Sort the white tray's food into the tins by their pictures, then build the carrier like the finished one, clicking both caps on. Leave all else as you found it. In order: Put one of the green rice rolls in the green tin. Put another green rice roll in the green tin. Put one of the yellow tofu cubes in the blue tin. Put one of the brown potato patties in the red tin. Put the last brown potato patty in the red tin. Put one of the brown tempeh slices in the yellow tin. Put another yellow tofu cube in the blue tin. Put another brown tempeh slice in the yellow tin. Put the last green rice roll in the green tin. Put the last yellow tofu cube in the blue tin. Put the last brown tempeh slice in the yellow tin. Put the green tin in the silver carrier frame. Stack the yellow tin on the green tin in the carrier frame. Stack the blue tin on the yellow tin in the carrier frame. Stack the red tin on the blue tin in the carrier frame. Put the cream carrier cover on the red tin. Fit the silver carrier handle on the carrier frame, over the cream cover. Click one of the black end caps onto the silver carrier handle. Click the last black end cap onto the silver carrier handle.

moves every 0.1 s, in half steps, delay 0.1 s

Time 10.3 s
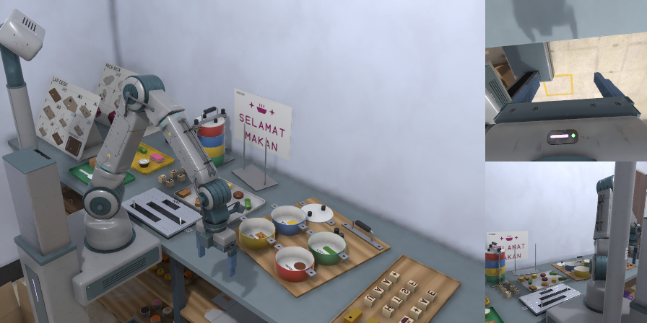C529 R480739536500600500573500431110e430629587

hold
R500496500
R500486500e500486500
R500470500e502470499
R500458500e500458500
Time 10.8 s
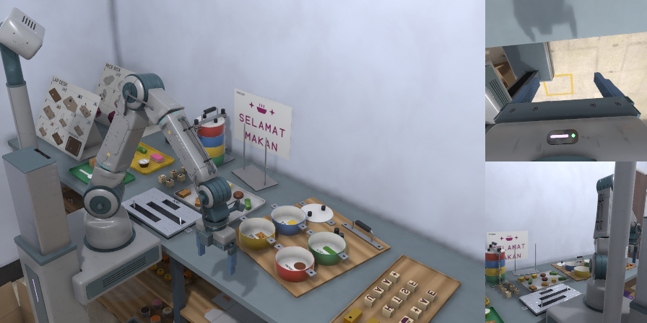C529 R480736536500600500573500431110e430628587

R500450500e496456500
R500450500e496456500
R500454500e498458501
R500458500e500458500
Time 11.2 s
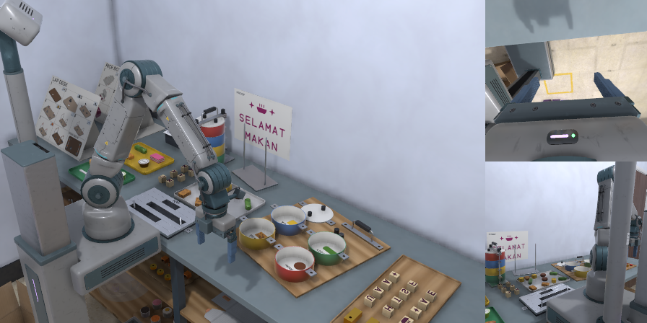C529 R480726536500600500572500431110e429619587

R500460500e500458500
R500458500e500458500
R500460500e502460499
R500462500e502460499
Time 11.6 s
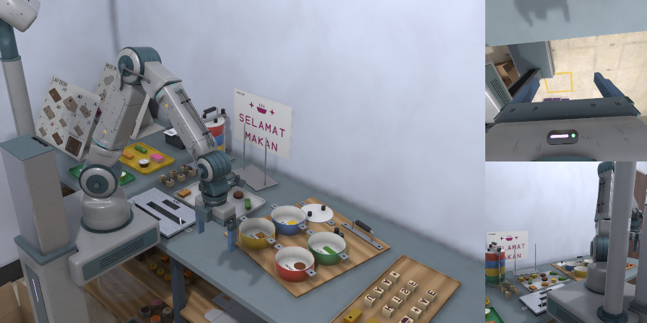C529 R480717536500600500572500431110e429610587

R500460500e500460500
R500460500e500460500
R500468500e504462500
R500482500e509472500
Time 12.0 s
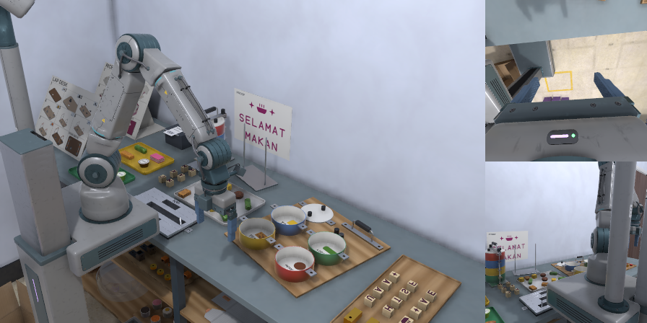C529 R480708536500600500573500431110e429601587

R500494500
hold
hold
hold
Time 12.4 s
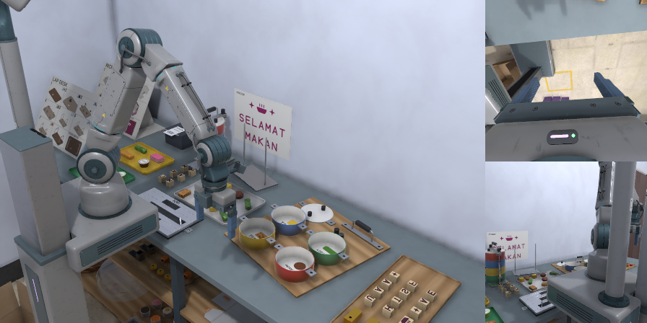C529 R480707536500600500573500431110e430597587

hold
R500498524503506496500
R500500551506512493500
R498504572508520489500
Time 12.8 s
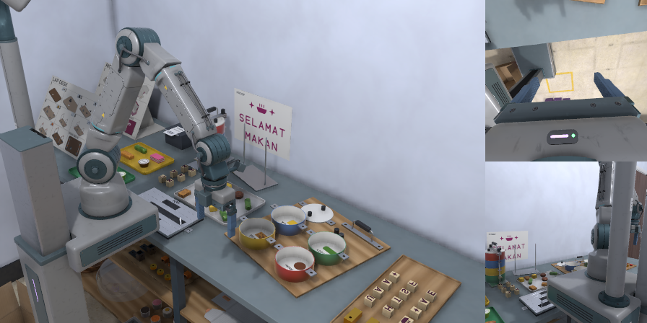C529 R480707539501600501570500429110e429597588

R500512580512526488500
R501534568513528485500
R503552549511526486500
R503554525508520489500
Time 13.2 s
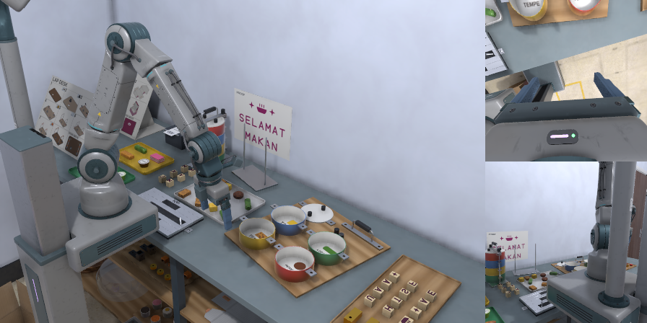C529 R480712554512599508556500417110e422594590

R502546510505512491500
R500526500502506495500
hold
hold
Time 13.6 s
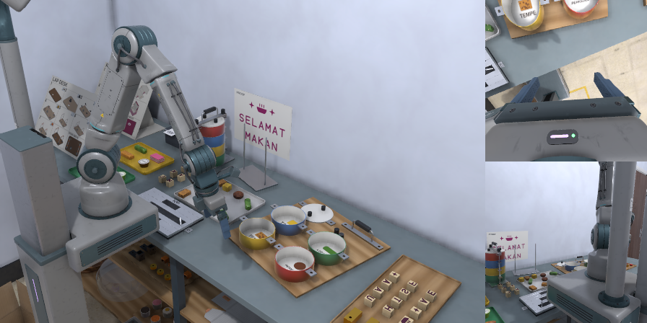C529 R481720556518598510549500413110e427596588

hold
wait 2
B498500505
B492500519
R498500501 B485499538
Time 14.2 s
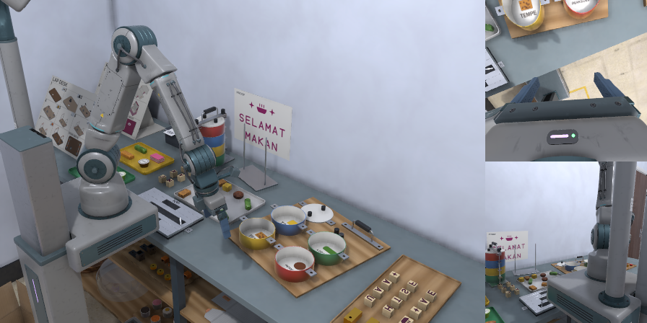C529 R481720557518598510549500413110e427596588

R498500501 B479499554
R499500503 B477499558
B478499553
B483499541
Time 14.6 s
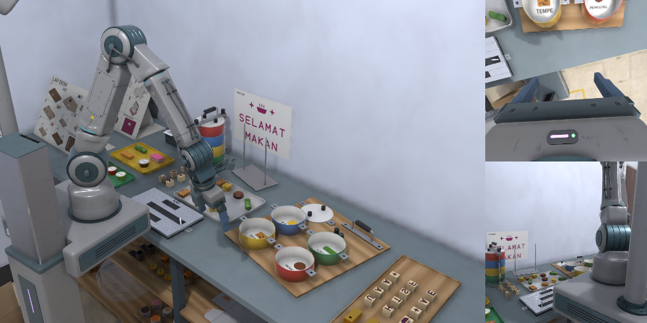C529 R477720566516598512562500422110e420596588

B491500522
R502500499
R502500499 B500500498
B499500500
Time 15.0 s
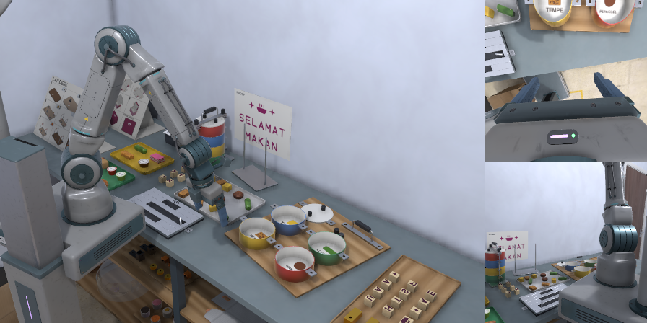C529 R476720569515598513567500426110e416596588

B498500504
B497500507
B497500509
B496500510
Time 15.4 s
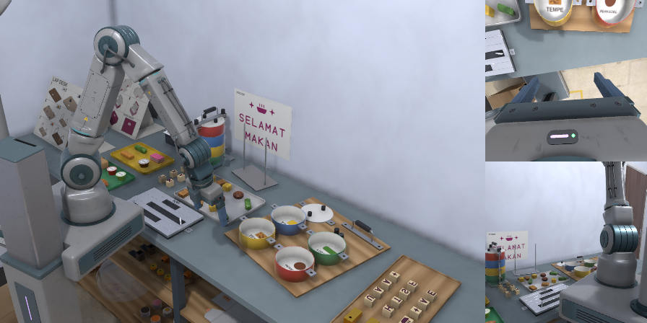C529 R475720569515598513568500426110e416596588

B496500511
B495500512
B495500513
B494500514
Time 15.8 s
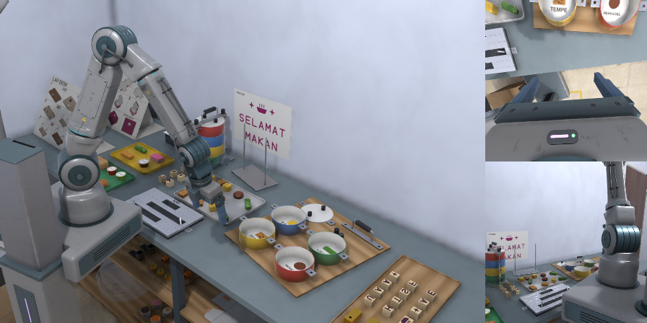C529 R474720571515598514570500429110e414596587

B494500515
B494500516
B494500517
B493500517
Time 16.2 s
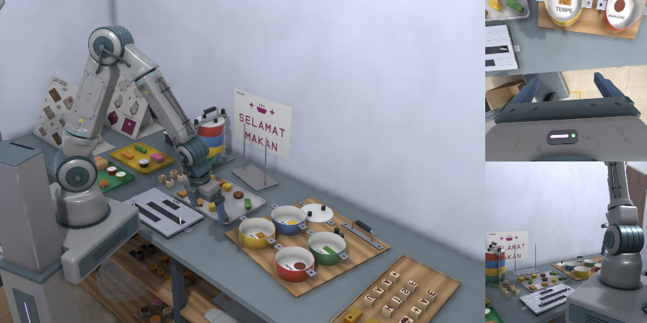C529 R473720573514598515573500432110e412596587

B493500517
B493500517
B493500518
B492500518
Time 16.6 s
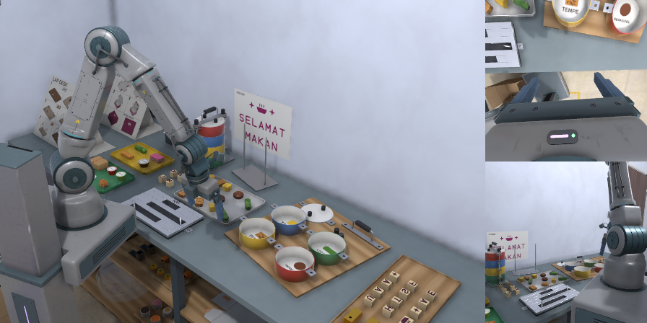C529 R471720576513598515577500436110e410596586

B492500518
B493500517
B493500517
B493500517
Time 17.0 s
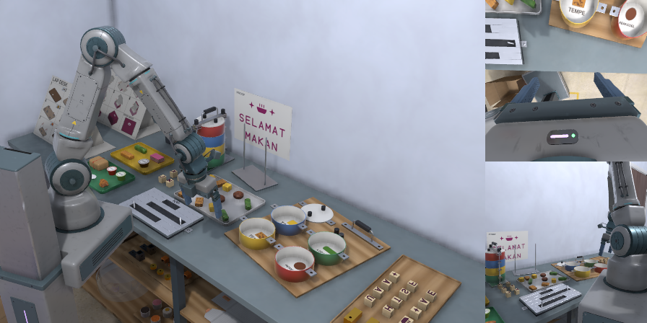C529 R469720578512598516580500440110e407596585

B493500516
B494500515
B495500514
B495500514
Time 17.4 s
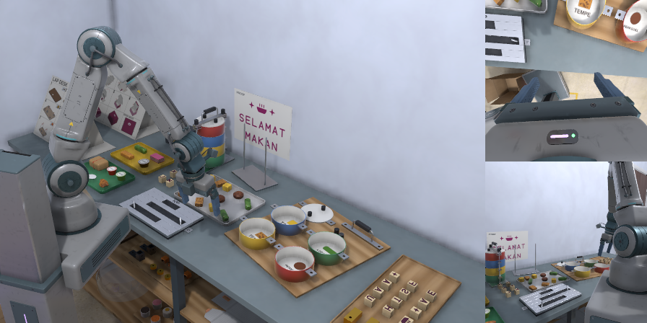C529 R467720580512598517583500444110e405596585

B495500512
B495500511
B496500509
B496500509
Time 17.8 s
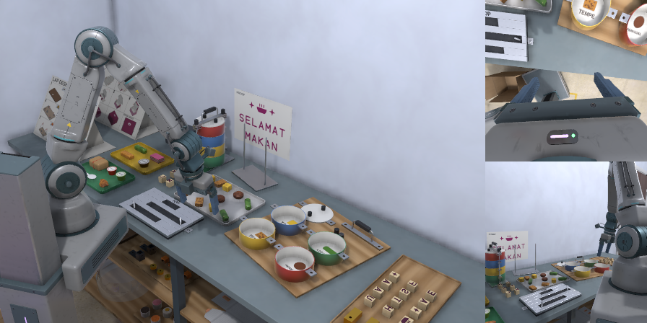C529 R466720582511598517585500447110e403596584

B497500507
B498500506
B499500504
hold
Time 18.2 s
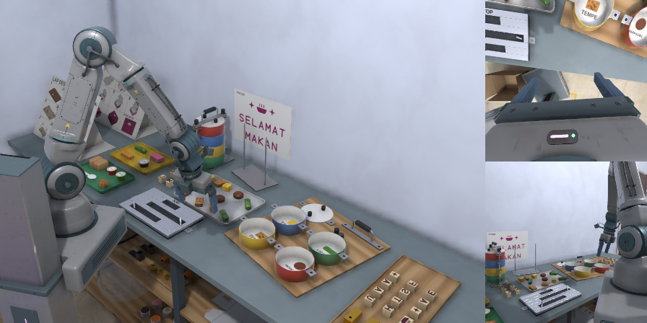C529 R465720583511598517586500449110e402596583

hold
hold
hold
hold
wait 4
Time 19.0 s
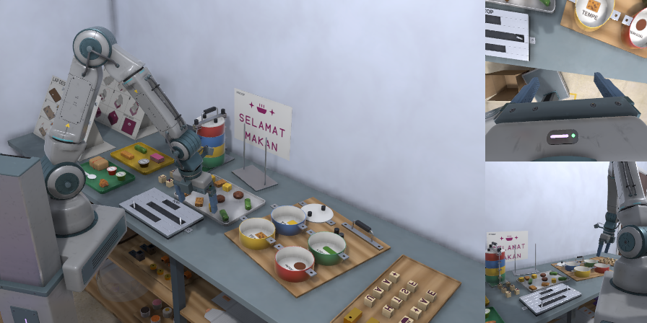C529 R465720583511598517586500449110e402596583

hold
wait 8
B497500500
B487500499
B472500497
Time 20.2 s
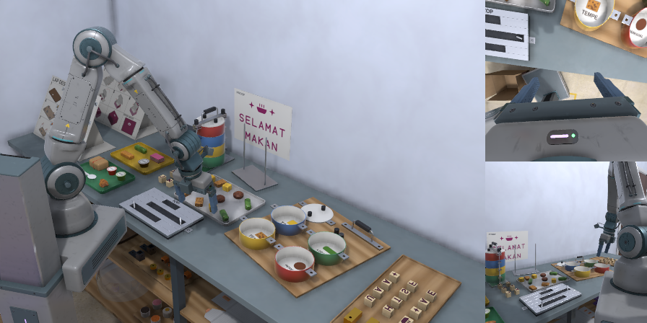C529 R465720582511598517586500449110e402596583

B458500495
B448500493
B442500493
B439501493
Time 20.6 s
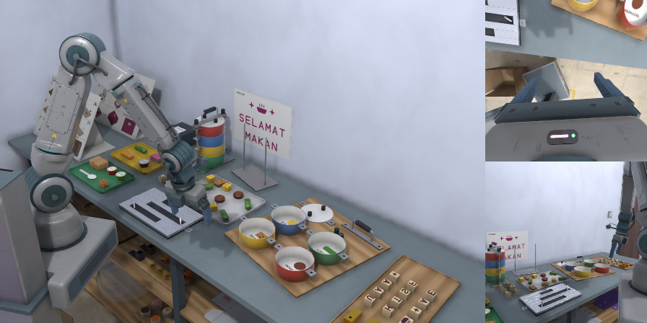C529 R461720562511598517585500448110e399596567

B441501493
B447500494
B457500497
B469500497
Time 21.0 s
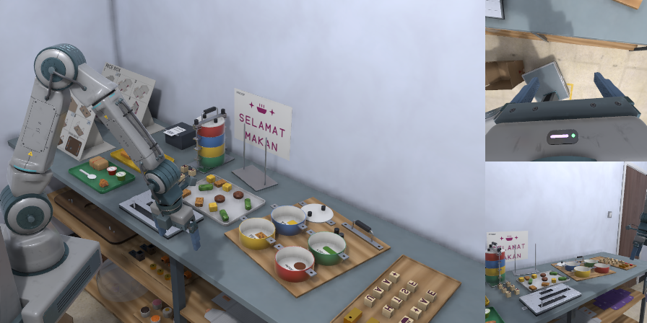C529 R455720536511598517584500446110e393596542

B484500497
B496500496
B501500487
B501500474
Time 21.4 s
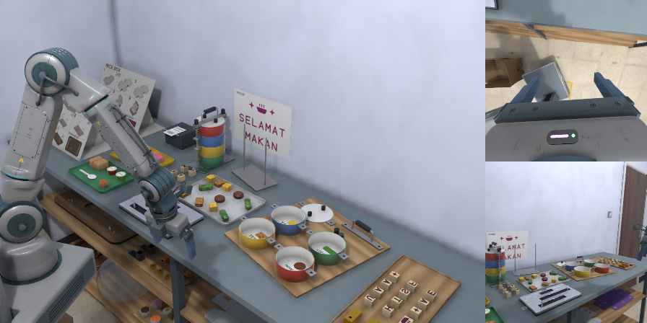C529 R453720530511598517584500445110e391596533

R500500496 B500500459
B500500447
B500500437
B500500431
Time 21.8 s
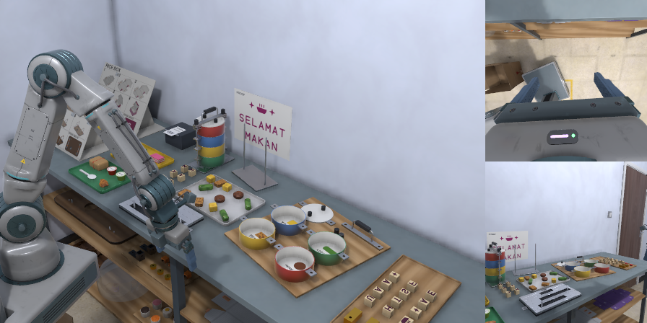C529 R456720516513598515576500435110e394596529

R499500498 B499500426
B499500424
B500500425
B500500428
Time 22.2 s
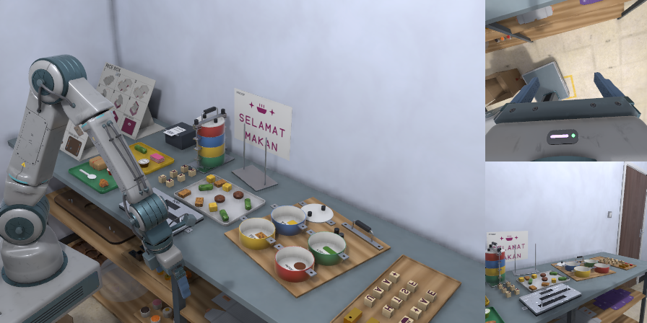C529 R455720493516598512560500420110e398596520

B500500434
B500500442
B500500453
B500500466
